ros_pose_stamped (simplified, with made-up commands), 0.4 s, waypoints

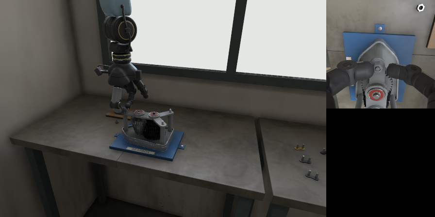R 494 341 115, 0 -1 -100, 83 56 0, 17, tips 0 -22 158, 30 125 157, 0 19 160, -30 124 157. Camera 147 -299 463, 57 70 -43, 78 -63 1
pose: {position: {x: 0.4937, y: 0.3412, z: 0.1149}, orientation: {x: 0.469, y: 0.883, z: -0.002, w: 0.001}}
gripper: {position: 0.0173}
thumb: {thumb_x: 0.0000, thumb_y: -0.0216, thumb_z: 0.1584}
index: {index_x: 0.0303, index_y: 0.1248, index_z: 0.1567}
middle: {middle_x: 0.0000, middle_y: 0.0190, middle_z: 0.1600}
ring: {ring_x: -0.0303, ring_y: 0.1243, ring_z: 0.1568}

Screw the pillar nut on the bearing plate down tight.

pose: {position: {x: 0.4902, y: 0.3407, z: 0.1150}, orientation: {x: 0.469, y: 0.883, z: -0.002, w: 0.002}}
gripper: {position: 0.0156}
thumb: {thumb_x: 0.0000, thumb_y: -0.0207, thumb_z: 0.1577}
middle: {middle_x: 0.0000, middle_y: 0.0183, middle_z: 0.1600}
ring: {ring_x: -0.0303, ring_y: 0.1242, ring_z: 0.1568}
